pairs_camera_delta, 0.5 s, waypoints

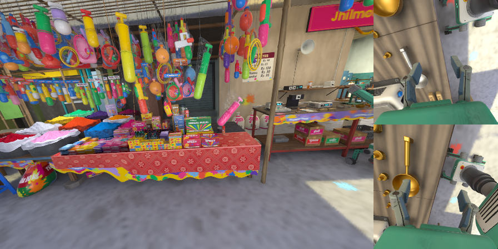R 2819 -367 1864, 8 95 30, -3 31 -95, 96. L 2595 -354 1879, 8 95 30, -5 30 -95, 64. Base. Camera 829, -8 -95 -31

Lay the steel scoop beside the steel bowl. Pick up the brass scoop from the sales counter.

R: position x=+22 y=+10 z=+98 rotation rx=+0.3 ry=+2.4 rz=+0.7 grip=-33 | L: position x=-24 y=+9 z=+115 rotation rx=+1.0 ry=+4.5 rz=+1.4
